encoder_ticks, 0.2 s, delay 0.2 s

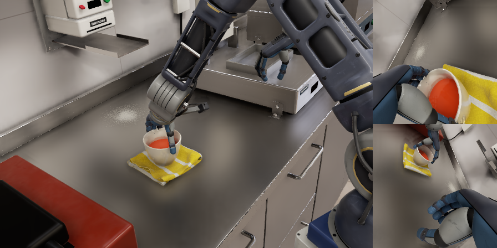R joints 18 28 19 111 47 33 -100, 681 -61 173, 0 0 -100, 50 87 0, 27, tips 13 19 104, 18 59 105, 3 59 105, -11 59 102. L joints 3 42 -23 113 107 29 -122, 716 269 69, 0 0 -100, -100 10 0, 81, tips 13 11 103, 18 -92 102, 4 -89 105, -11 -90 102. Torso joints 626. Camera -10 592 594, 75 -41 -52, -51 -86 -7
2255,2361,2266,3312,2578,2423,908,27,13,19,104,18,59,105,3,59,105,-11,59,102,2078,2521,1781,3331,3271,2383,665,81,13,11,103,18,-92,102,4,-89,105,-11,-90,102,626

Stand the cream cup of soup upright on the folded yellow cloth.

2255,2361,2266,3311,2578,2423,909,27,13,19,104,18,59,105,3,59,105,-11,59,102,2078,2523,1781,3331,3274,2384,661,77,13,10,103,18,-93,102,4,-89,106,-11,-90,103,626
